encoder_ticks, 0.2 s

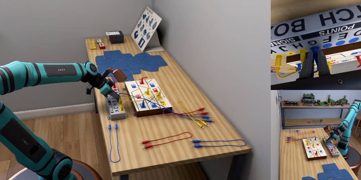R joints -32 -28 139 -41 44 67, 447 119 864, 65 -14 -75, 20 98 0, 10. Camera 20 -980 1604, 37 78 -51, 90 -43 1
1686,1724,3634,1581,2553,2813,10

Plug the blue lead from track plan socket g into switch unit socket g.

1692,1729,3633,1602,2556,2794,0
